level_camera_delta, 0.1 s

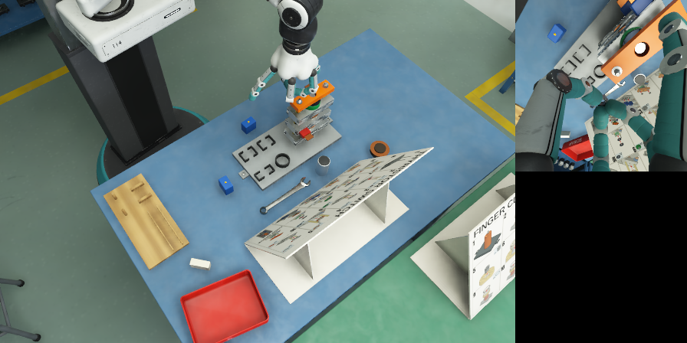R 81 779 663, 0 100 0, 47 0 -88, 9, tips 0 -12 133, 92 -30 144, 8 11 134, -7 10 132, -92 -30 144. Base. Camera 1025, 0 87 49, 100 0 0

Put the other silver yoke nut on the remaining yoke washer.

R522518509500485500491t500504497i500500500m498496496r502498498l500500500 B500500500
